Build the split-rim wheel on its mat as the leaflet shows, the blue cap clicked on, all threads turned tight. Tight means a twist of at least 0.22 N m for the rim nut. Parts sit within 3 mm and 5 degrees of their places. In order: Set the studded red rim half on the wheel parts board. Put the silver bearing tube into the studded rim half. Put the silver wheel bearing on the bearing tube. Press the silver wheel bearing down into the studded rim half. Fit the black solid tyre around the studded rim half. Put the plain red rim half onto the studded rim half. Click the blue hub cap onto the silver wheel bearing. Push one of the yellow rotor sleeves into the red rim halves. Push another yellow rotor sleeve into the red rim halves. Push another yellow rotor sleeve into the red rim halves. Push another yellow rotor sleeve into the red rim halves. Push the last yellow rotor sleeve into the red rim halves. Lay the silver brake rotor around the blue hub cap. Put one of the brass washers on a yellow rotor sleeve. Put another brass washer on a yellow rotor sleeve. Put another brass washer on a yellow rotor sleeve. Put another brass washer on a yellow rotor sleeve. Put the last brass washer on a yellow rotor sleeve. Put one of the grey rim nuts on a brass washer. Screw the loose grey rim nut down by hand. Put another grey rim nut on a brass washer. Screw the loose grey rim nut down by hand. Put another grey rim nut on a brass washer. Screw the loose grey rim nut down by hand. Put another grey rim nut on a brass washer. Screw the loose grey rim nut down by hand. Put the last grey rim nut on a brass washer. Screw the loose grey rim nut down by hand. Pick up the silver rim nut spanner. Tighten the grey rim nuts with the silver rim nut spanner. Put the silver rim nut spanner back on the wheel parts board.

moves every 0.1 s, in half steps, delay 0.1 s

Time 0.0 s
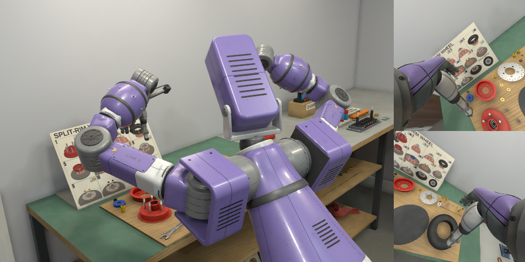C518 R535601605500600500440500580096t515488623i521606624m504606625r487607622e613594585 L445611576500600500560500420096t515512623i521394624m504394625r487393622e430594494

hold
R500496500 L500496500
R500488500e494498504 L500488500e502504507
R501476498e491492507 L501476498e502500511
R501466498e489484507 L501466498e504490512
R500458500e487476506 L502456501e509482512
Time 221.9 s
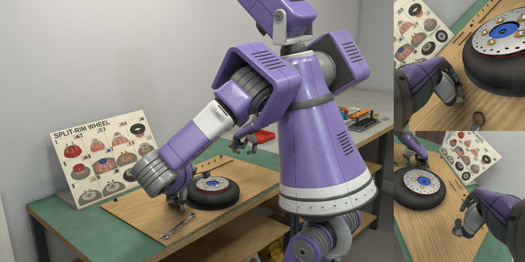C518 R539651616500600500404500527012t518527606i517566608m506543574r490540566e632578629 L477680567500600500540500408004t517467606i518441608m507456574r490460566e470605475

Lt500498500i500502500
Lt500500499i500501499
Lt501498498i501503498m500500497r500500497
hold
L500498500t501497499i501504499m500500497r500500497
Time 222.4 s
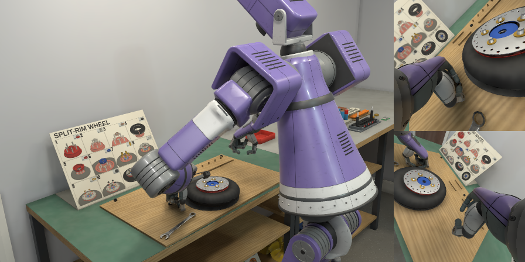C518 R539651616500600500404500527012t518527606i517566608m506543574r490540566e632578629 L477680567500600500540500408002t518466605i519442607m507456571r490460564e470605475

L500490500m500500497r500500497
L501478501m500500497
L503464503t500497499i500504498m500500497r500500497
L507452505m500500497r500500497
L522442512
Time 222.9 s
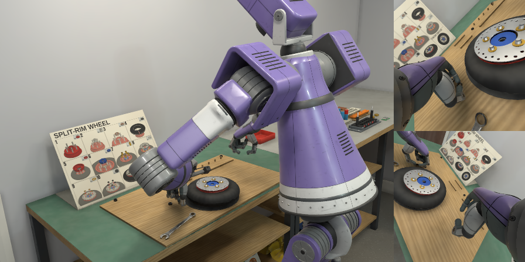C518 R539651616500600500404500527012t518527606i517566608m506543574r490540566e632578629 L477673567500600500540500408002t518466606i518442608m507456567r490460560e469602475

L543440523m500499498r500499498
L565454532
L576472538e509530554
L576484538e515534557
L567488534e519532553
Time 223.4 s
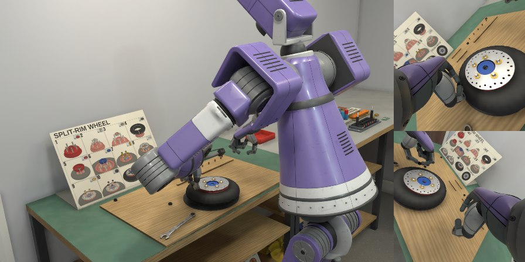C518 R539651616500600500404500527012t518527606i517566608m506543574r490540566e632579629 L493663575500600500540500408002t518466606i518442608m507455565r490459558e470607485

L546494523e518524538
L528502512e510514523
L514504506
hold
hold
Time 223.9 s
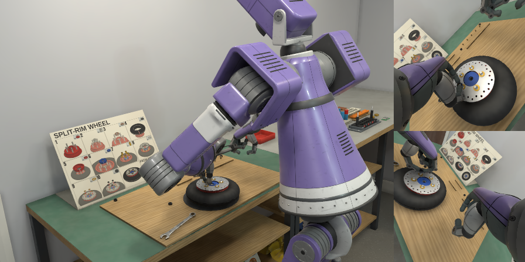C518 R539651616500600500404500527012t518527606i517566608m506543574r490540566e632579629 L501662579500600500540500408002t518466606i518442608m507455565r490459558e473611490

hold
Le512510495
Le527528486
Le543542482
Le550546481
Le554544482
